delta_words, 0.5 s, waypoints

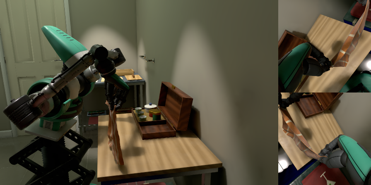R -105 274 874, -20 97 -13, 80 24 55, 0, tips 15 41 125, 25 50 125, 8 51 125, -10 43 56, -22 42 51. L -146 295 1080, -23 97 6, -95 -24 22, 0, tips 14 -38 125, 24 -48 125, 6 -49 125, -10 -43 56, -22 -42 51. Base. Camera 547, -1 24 97, 100 3 0

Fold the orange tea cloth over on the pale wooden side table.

R right 52 down 43 away 8 tipaway 4 tipright 6t502520492i496491496m498492496r500500500l500500500 L right 54 down 44 away 9 tipnear 2 tipright 7t502478491i497508496m499508496r500500500l501501500 B500500500
